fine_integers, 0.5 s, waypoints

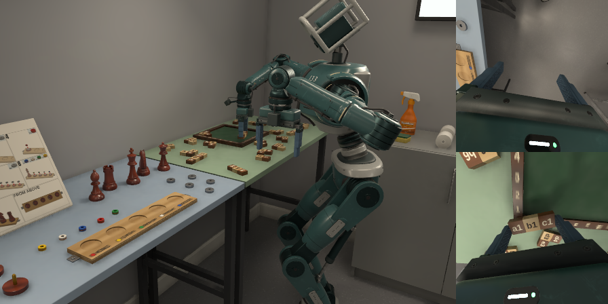R 378 -276 866, 0 1 -100, -19 -98 -1, 88. L 266 438 1013, 0 1 -100, -86 50 0, 110. Base. Camera 353 1590 1373, 5 -95 -31, -100 -6 2
37834,-27587,86645,-31202,2960,39,8824,26558,43841,101251,-15651,27211,94,11000,0,0,0

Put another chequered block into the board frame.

37966,-30203,85858,-30316,7758,20,7738,26529,43871,101313,-15649,27207,99,11000,8,28,3
